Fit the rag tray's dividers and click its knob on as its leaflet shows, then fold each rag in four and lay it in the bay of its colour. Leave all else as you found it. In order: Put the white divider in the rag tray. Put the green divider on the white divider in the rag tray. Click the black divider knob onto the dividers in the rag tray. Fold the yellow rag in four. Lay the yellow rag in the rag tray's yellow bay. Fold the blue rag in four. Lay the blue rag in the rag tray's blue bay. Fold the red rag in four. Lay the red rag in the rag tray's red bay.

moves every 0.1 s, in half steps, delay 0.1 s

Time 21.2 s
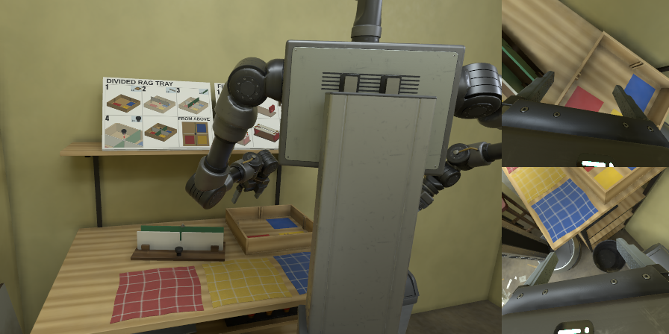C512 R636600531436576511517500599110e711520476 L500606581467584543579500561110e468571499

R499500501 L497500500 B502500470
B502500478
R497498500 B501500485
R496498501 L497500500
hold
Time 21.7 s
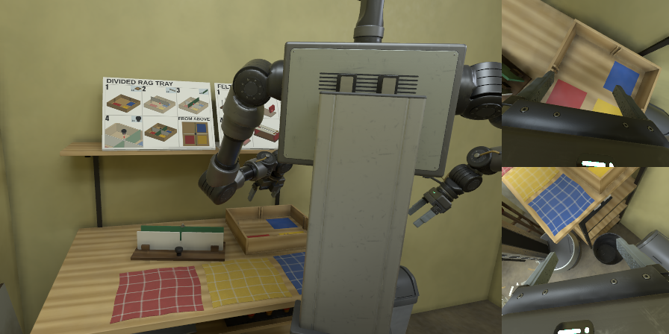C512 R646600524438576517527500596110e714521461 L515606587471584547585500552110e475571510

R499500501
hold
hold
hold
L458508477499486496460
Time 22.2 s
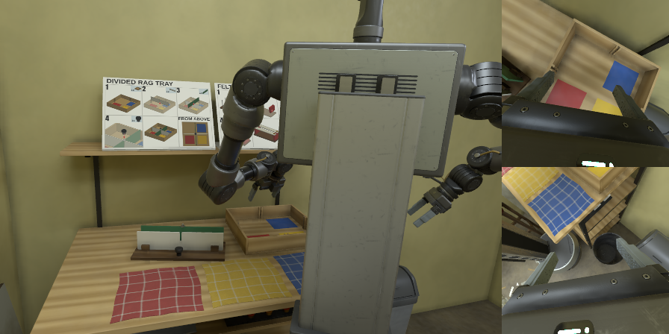C512 R646600524438576517527500596110e714521461 L515606587472584547585500552110e475571510

L414516456494470492460
L394518445494464489460
L394518445496464490460
L397518445494464492460
L398520446494462492460
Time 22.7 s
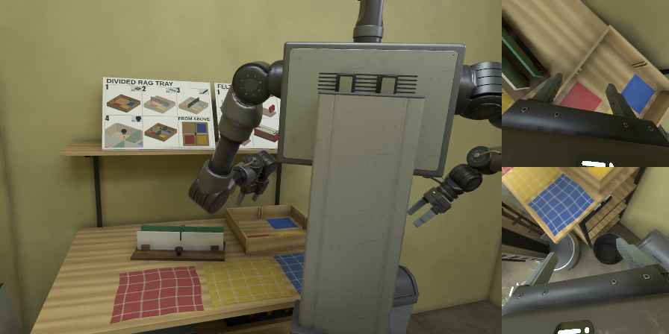C512 R646599524438576517527500596110e714521461 L495609577468587537571496571074e469575495

L399518448494462492462
L398518446494464492500
L399518445494464492500
L398518446494464492500
L399518448496462490500
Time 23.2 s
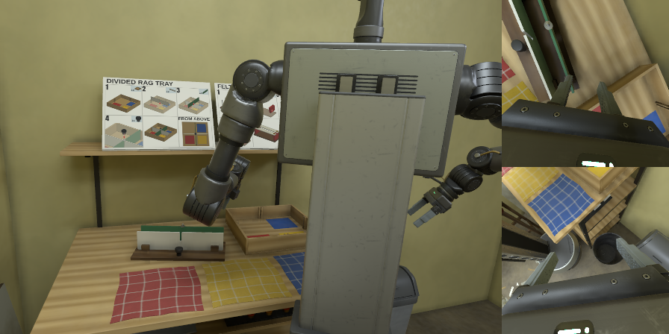C512 R646600524438576517527500596110e714521461 L469614563467592521543495590040e468578477

L402520448494462489500
L401520446493464490500
L399518448494464492500
L398518449494464492500
L408518454494466492500
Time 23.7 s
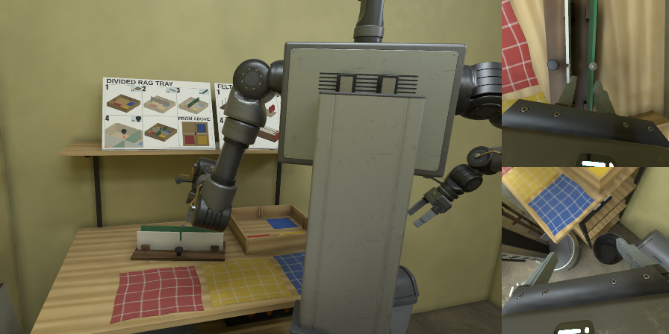C512 R646600524438576517527500596110e714521461 L442619549472596506511497599032e474580471

L443512472496478496500
L479504490
hold
hold
hold
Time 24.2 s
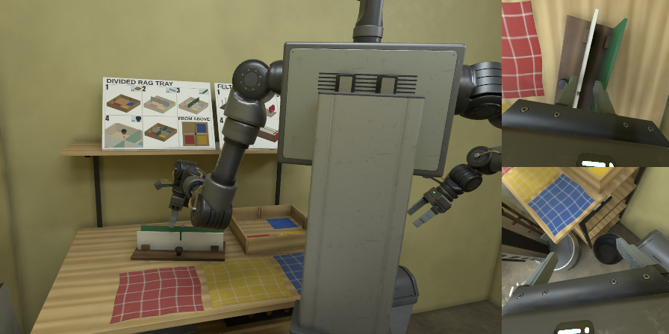C512 R646600524438576517527500596110e714521461 L429621542475597499494500600032e474580473

hold
L500500503
hold
hold
hold
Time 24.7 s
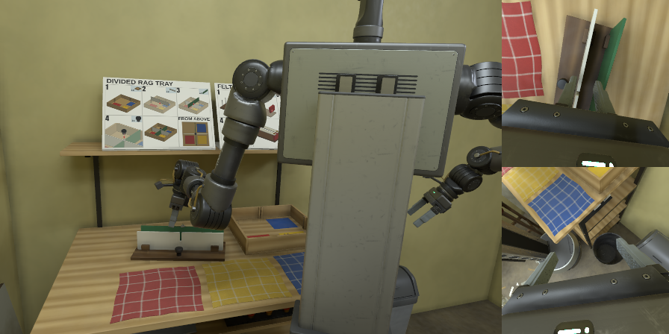C512 R646600524438576517527500596110e714521461 L429621543475597499495500600032e473580473

L500534492
L499570487
L500584489
L499578496501502499500
L501566499
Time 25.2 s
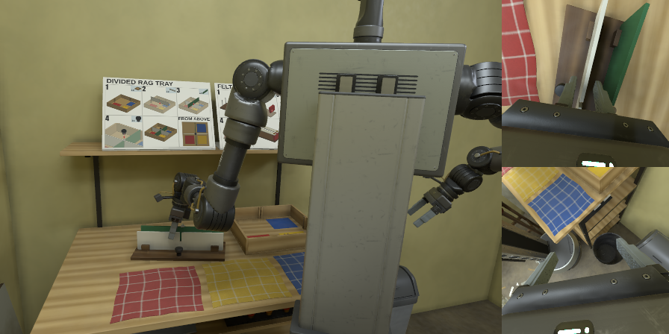C512 R646600524438576517527500596110e714521461 L429637541476597499495500600032e477581472

L501548501500500500500
L500526500
hold
hold
hold
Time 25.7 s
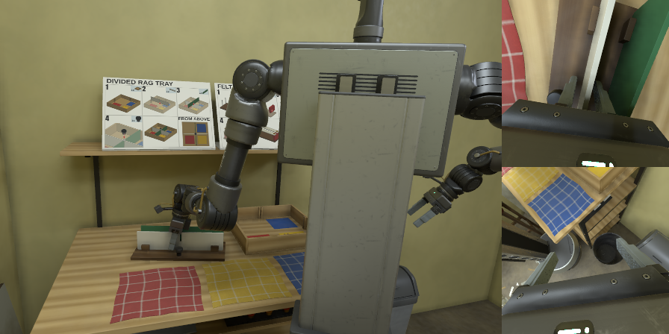C512 R646600524438576517527500596110e714521461 L429643541476597499495500600032e478581473

hold
hold
L500500500500500500468
hold
hold
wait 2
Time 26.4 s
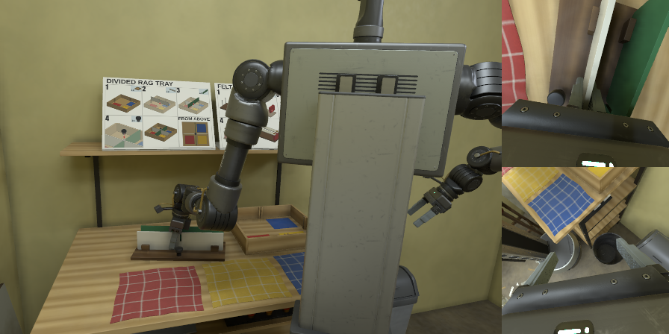C512 R646600524438576517527500596110e714521461 L429643541476597499495500600005e478581473

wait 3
L500498500
hold
L500484500
L500460500
L500432500
L500412500
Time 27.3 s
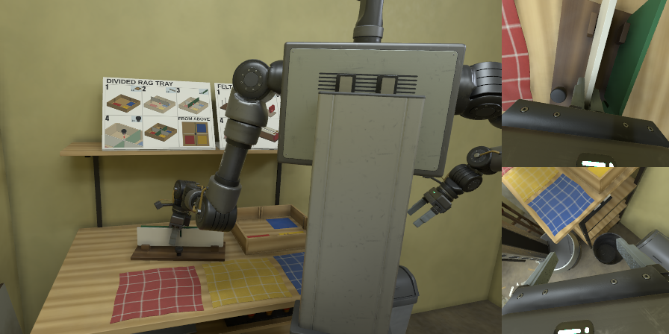C512 R646600524438576517527500596110e714521461 L429635541475597499495500600005e477581471

L513410504
L538422515500502500500e493498504
L565450525500504500500
L588478534501504501500
L599498539501504501500
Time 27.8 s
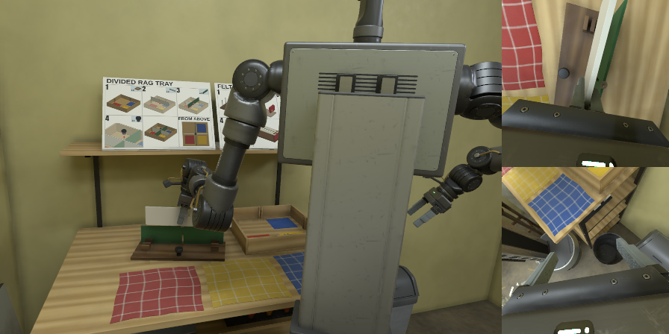C512 R646600524438576517527500596110e714521461 L439619544475597500497499600005e475581471

L602506539501506501500
L602508539501506501500
L602506539503504500500
L605506539503504500500
L606508541503506500500
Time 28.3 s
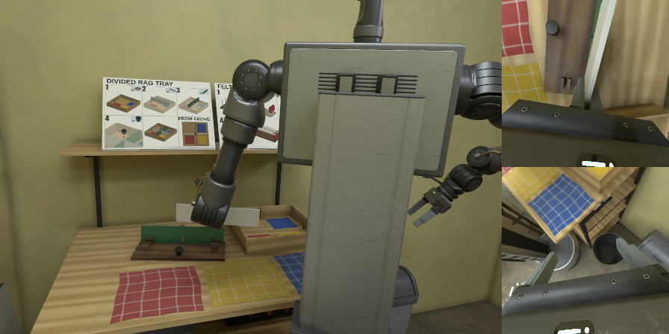C512 R646600524438576517527500596110e714521461 L465621555472596502501498600005e473580476

L603506541501506501500
L603506541500504500500
L605506539500504500500
L606506541503506500500
L602506542503506500500
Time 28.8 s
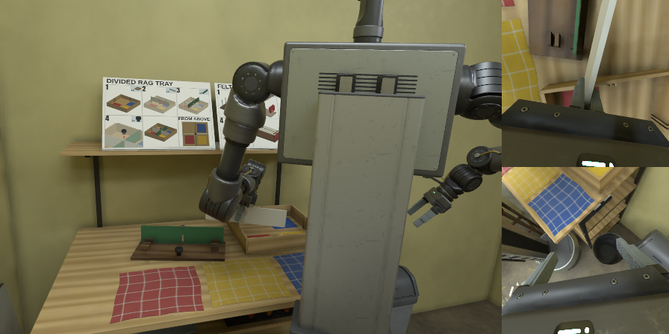C512 R646600524438576517527500596110e714521461 L496623566470595505506497600005e480579493

L598506546503506500500
L584506549501496499500
L559506548499480496500
L540506548497468494500
L530506549497464494500
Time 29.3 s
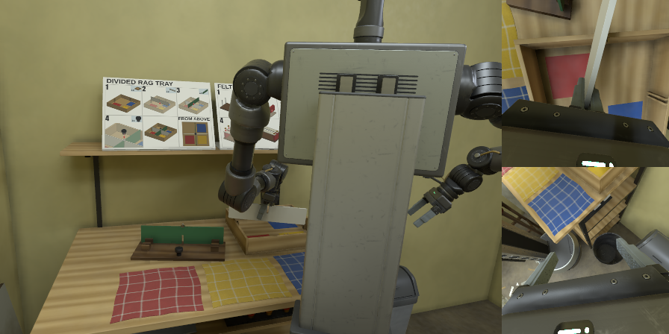C512 R646600524438576517527500596110e714521461 L514625577471596502498497600005e491576506

L526508551499466493500
L524508552499466493500
L520506545499474496500
L514502534500488497500
L507500518
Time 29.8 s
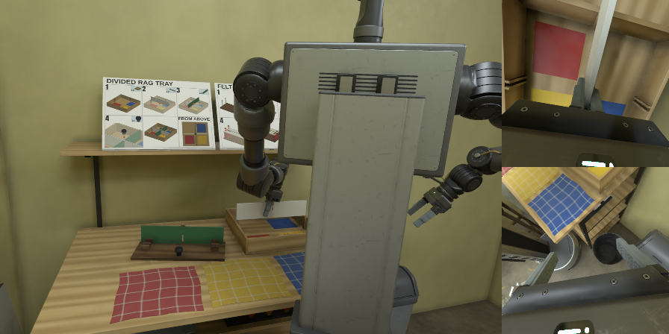C512 R646600524438576517527500596110e714521461 L520627591476597492471500596005e506568522

hold
hold
hold
hold
L500508500
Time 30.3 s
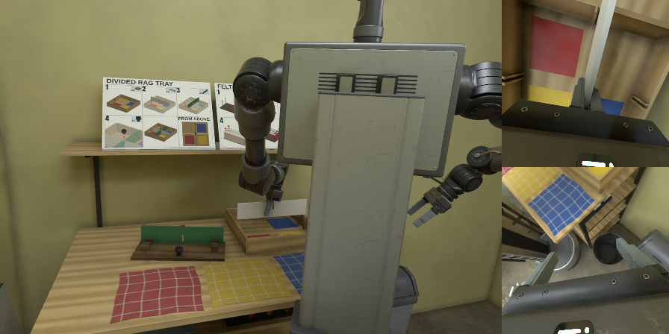C512 R646600524438576517527500596110e714521461 L520627591477597493471500596005e506567523

L500516500
L500518500
L500516500
L500514500
L500512500
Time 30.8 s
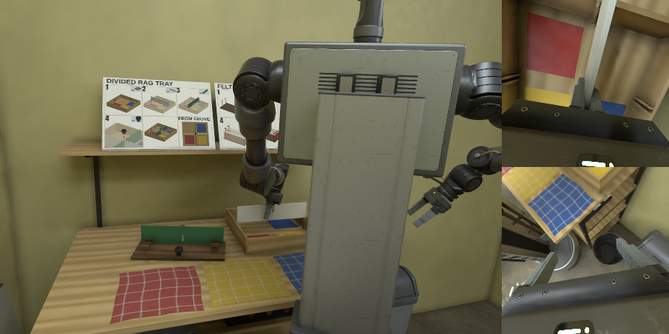C512 R646600524438576517527500596110e714521461 L520631591477597493471500596005e508567523

L500508500
hold
hold
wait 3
L500498497
hold
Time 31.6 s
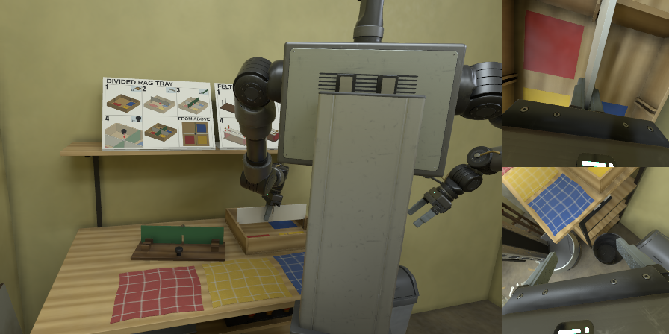C512 R646600524438576517527500596110e714521461 L520632591477597493471500596005e508567523

hold
hold
L500508500
L500516500
L500522500
L500522500
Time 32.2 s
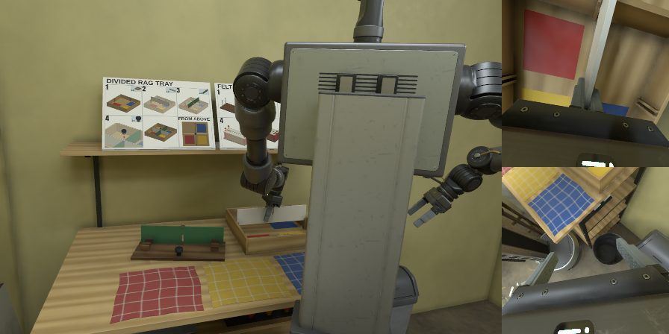C512 R646600524438576517527500596110e714521461 L520634591477597493471500596005e509567523

L500526500
L500530500
L500530500
L500528500
L500522500
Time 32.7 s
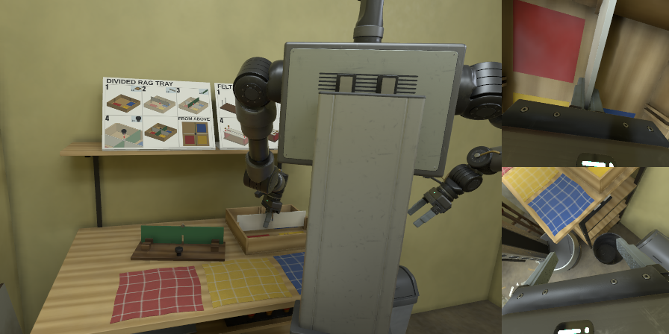C512 R646600524438576517527500596110e714521461 L520641591477597493471500596005e511566524

L500518500
L500510500
hold
hold
hold
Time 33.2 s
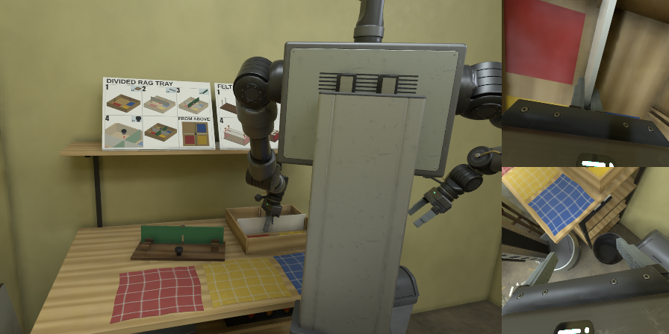C512 R646600524438576517527500596110e714521461 L520644591477597493471500596005e512565526

L499504499500500500527
hold
hold
hold
hold
hold
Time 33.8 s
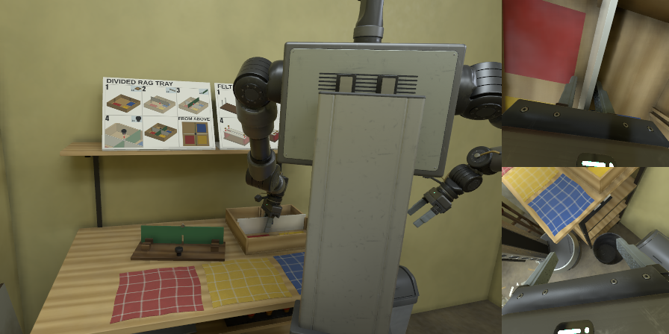C512 R646600524438576517527500596110e714521461 L520645591477597493471500596032e512565526

hold
hold
L500480500
L500442500
L499416499
L497410494500502500500
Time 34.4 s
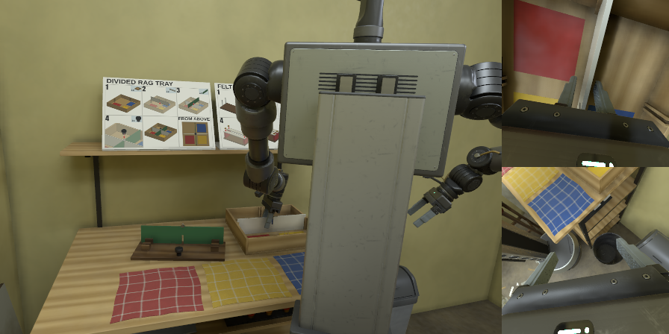C512 R646600524438576517527500596110e714521461 L520637591477597493471500596032e510566524

L490430482499512501500
L482460468500526506500
L474486455501536507500
L472494449503538506500
L470494448503538506500e446528438
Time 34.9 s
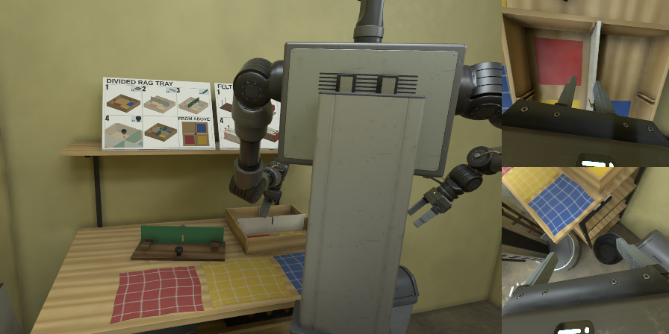C512 R646600524438576517527500596110e714521461 L516625583473596501494497600032e496574513

L469494449503538508500e448524439
L462494451503536508500e445518442
L455494455501530507500
L433496456500518506500
L408498459499500507500
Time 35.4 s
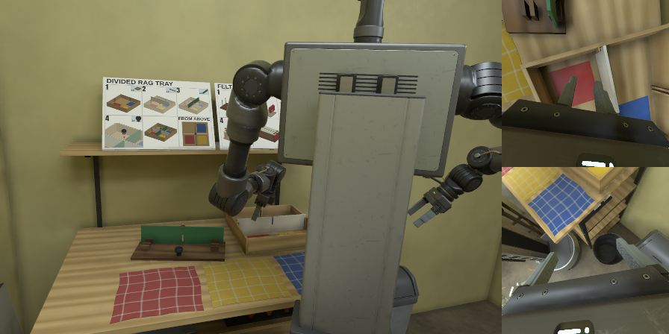C512 R646600524438576517527500596110e714521461 L506623571468594512522495598032e484578500

L391500462497490508500
L388500468497488508500
L387498469499488507500
L387498469500488508500
L388498468500488508500
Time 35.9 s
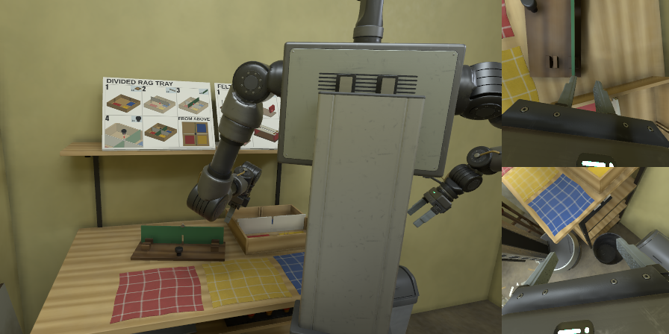C512 R646600524438576517527500596110e714521461 L477622562462592508514497599032e470577487

L388498468497488508500
L388498468497488508500
L387498469497488508500
L385498468500488508500
L385498468500488508500
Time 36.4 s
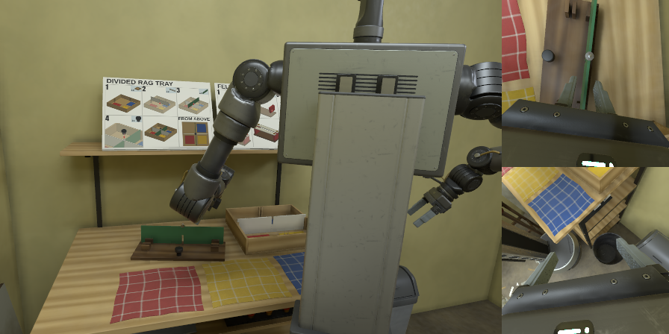C512 R646600524438576517527500596110e714521461 L448622554455589502503500600032e459574477

L395498483499488507500
L408498516499490507500
L436498530
L469498520500498503500
L496500507
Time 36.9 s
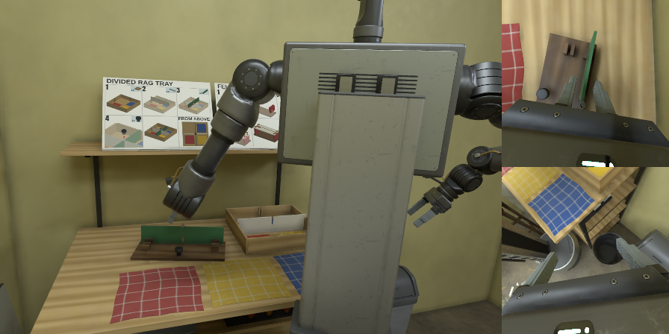C512 R646600524438576517527500596110e714521461 L425622554451587497495500600032e454572477

hold
hold
hold
hold
hold
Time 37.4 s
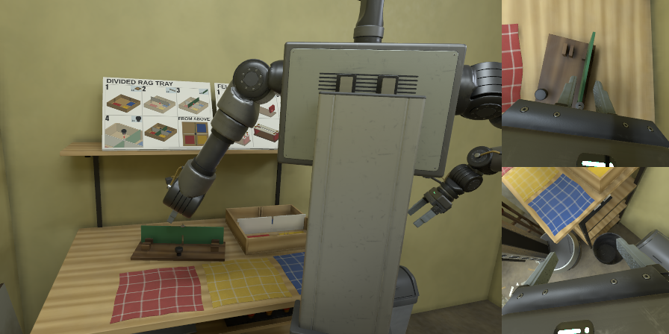C512 R646600524438576517527500596110e714521461 L425622554450587498495500600032e454571478

L500502500
L500500500
hold
hold
L500546500
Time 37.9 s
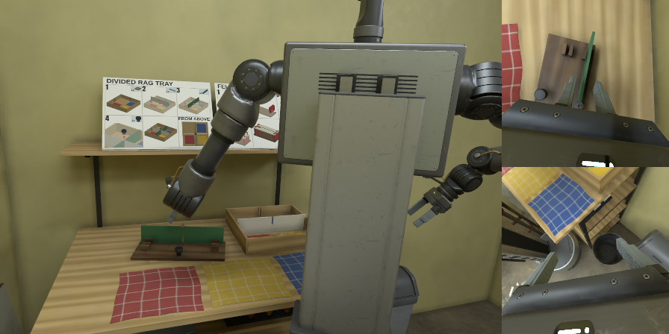C512 R646600524438576517527500596110e714521461 L425622554450587498495500600032e454571478

L500586500
L500586497
L500558500
L500528500
L501510499
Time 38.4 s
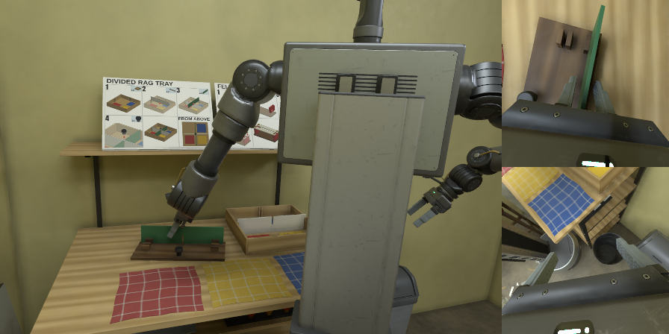C512 R646600524438576517527500596110e714521461 L425638554450587497495500600032e456573480

hold
hold
L499500501500500500468
hold
hold
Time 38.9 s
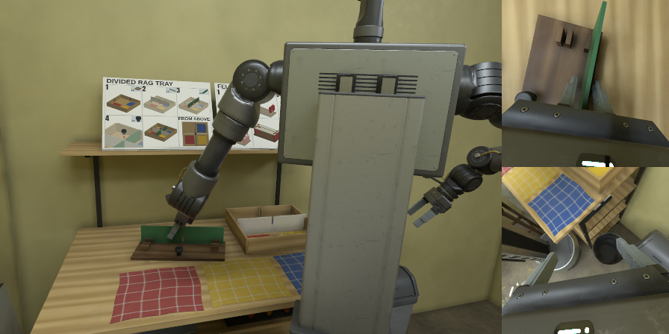C512 R646600524438576517527500596110e714521461 L425639554450587497495500600021e457573480

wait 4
L500498500
hold
hold
L501494499
L501472499
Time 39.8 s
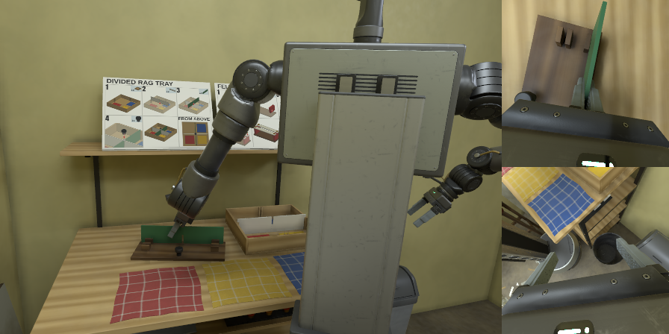C512 R646600524438576517527500596110e714521461 L425638554450587498495500600005e457573480

L500446500
L499422501
L504410501
L523420508500508500500
L544440515500518500500
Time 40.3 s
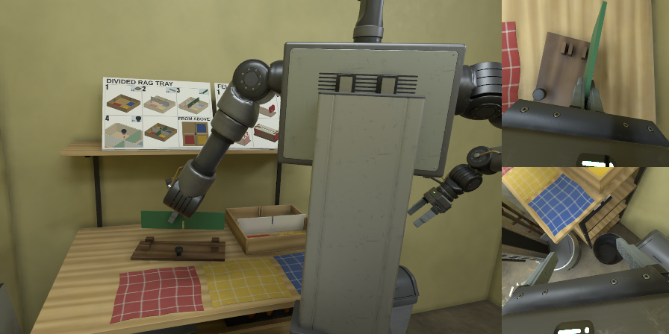C512 R646600524438576517527500596110e714521461 L426621555450587498496500600005e454572478

L565466525500528500500e510506501
L582488531499534499500
L589500532499538499500
L591502534500538500500
L589500532500538500500
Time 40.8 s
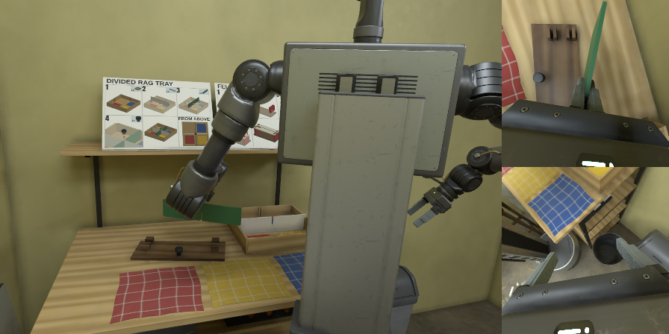C512 R646600524438576517527500596110e714521461 L445615562452587512524500597005e456572479

L591500534501538499500
L592502532500538497500
L591500531500538497500
L592500532501538499500
L592500532500538500500
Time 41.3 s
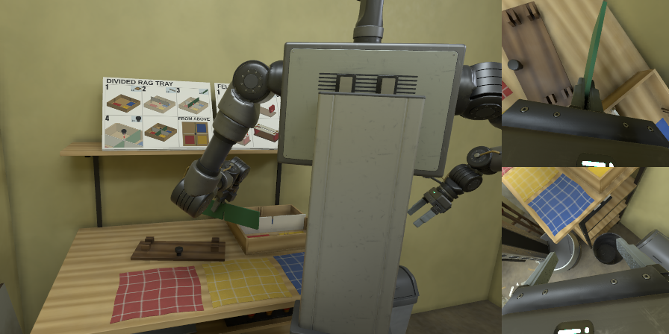C512 R646600524438576517527500596110e714521461 L469615570459587528556500583005e458573484

L591500531499538499500
L592502532500536497500
L592502532501536499500
L591500531500538500500
L592500530500538500500
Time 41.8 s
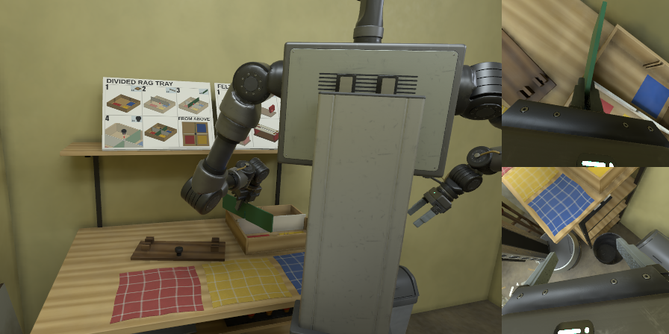C512 R646600524438576517527500596110e714521461 L495616580472587541583500556005e466574494

L592500530500538500500
L588500537500538500500
L579502542500534497500
L567506555500520497500
L552508566
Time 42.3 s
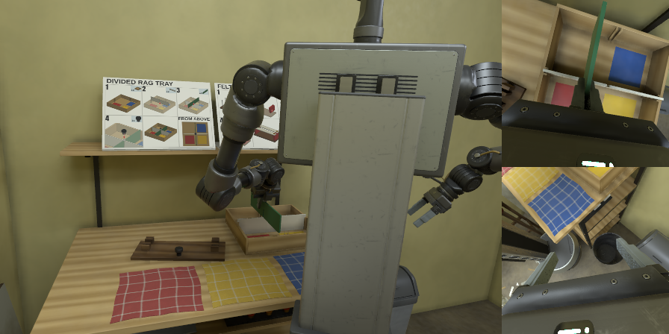C512 R646600524438576517527500596110e714521461 L517617590485587547595500530005e476574505

L541508575500502500500e541474572
L533510572
L520506551
L511502528
L504500510
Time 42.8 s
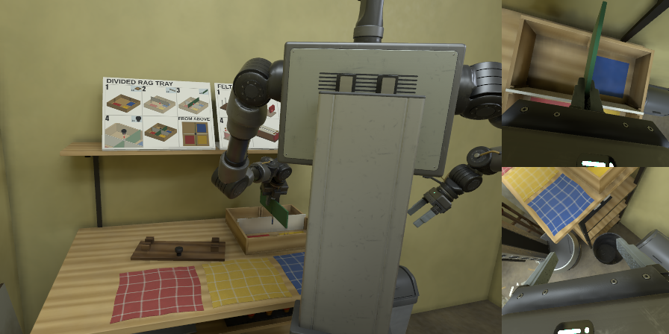C512 R646600525438576517527500596110e714521461 L525619605485587547596500529005e484569518

hold
hold
hold
hold
hold
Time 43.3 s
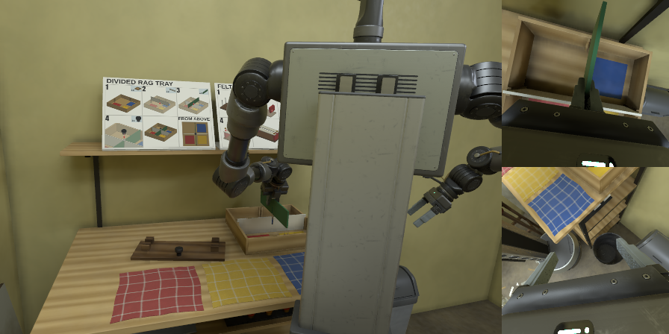C512 R646600524438576517527500596110e714521461 L525619606486587548596500529005e485568519

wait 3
L499508499
L499518499
L499522496
L500520497
L500520497
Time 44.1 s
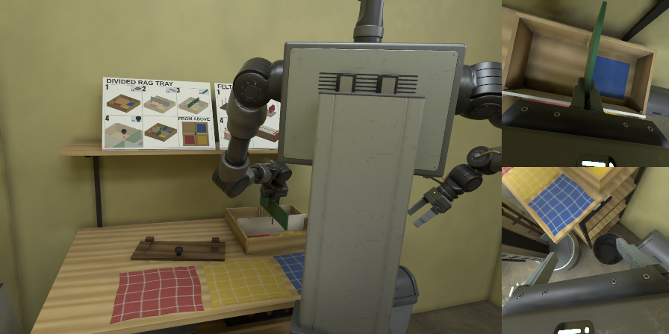C512 R646600524438576517527500596110e714521461 L525622606486587548596500529005e485568519

L500518500
L500516500
L500514500
hold
hold
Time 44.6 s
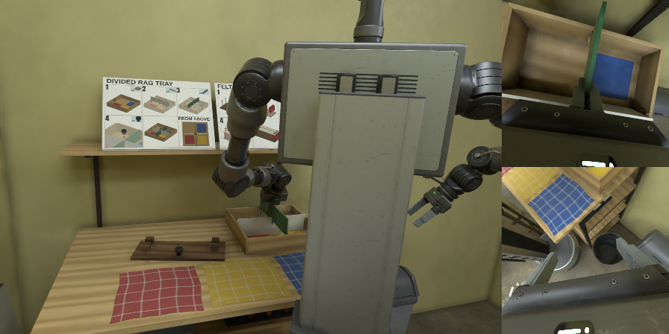C512 R646600524438576517527500596110e714521461 L525627606486587548596500529005e485568520

hold
L499508499
L499516499
L500522500
L500524500
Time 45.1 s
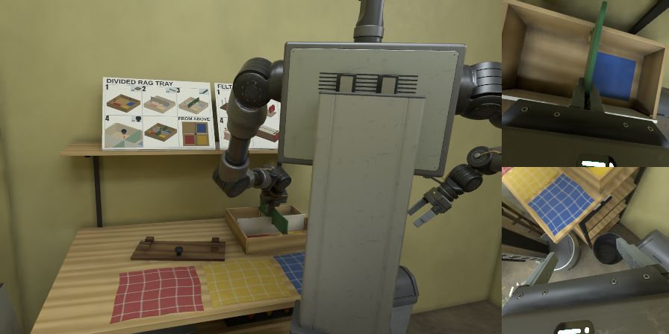C512 R646600524438576517527500596110e714521461 L525630606486587548596500529005e485568520

L500528500
L500530500
L500530500
L499528499
L499524499
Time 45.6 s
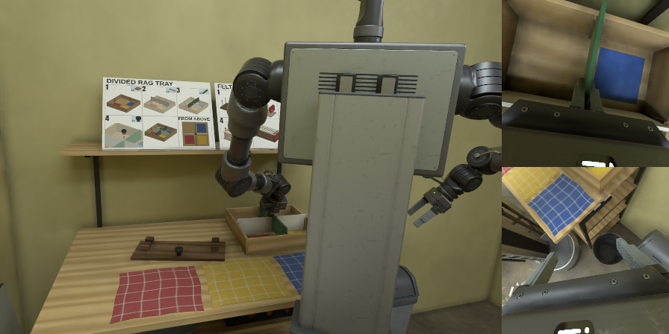C512 R646600524438576517527500596110e714521461 L525637606486587548596500529005e487568520

L499518499
L499510499
hold
hold
L499504499500500500527
hold
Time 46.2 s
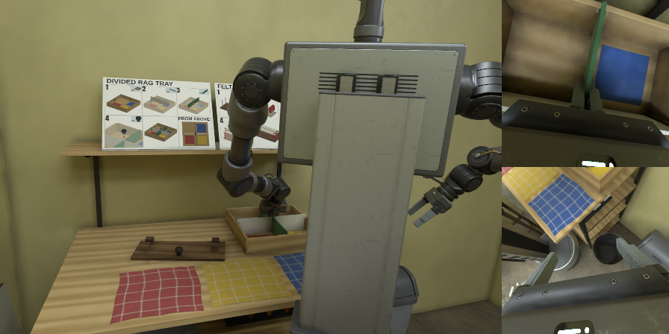C512 R646600524438576517527500596110e714521461 L525640606486587548596500529005e488568521

hold
hold
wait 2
L501500499
hold
L500480500
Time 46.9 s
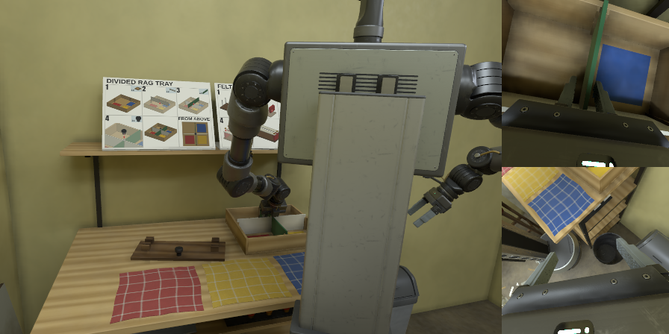C512 R646600524438576517527500596110e714521461 L525640606486587548596500529032e488568521

L500444500
L499420496e475498494
L494414489
L484432465
L473462428
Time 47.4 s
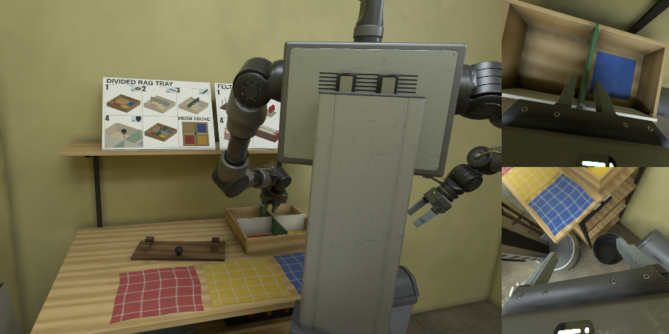C512 R646600524438576517527500596110e714521461 L525626605486587548596499529032e484568519

L464484402
L459492397
L446496404499492501500
L432500415499480501500
L419506425500470500500
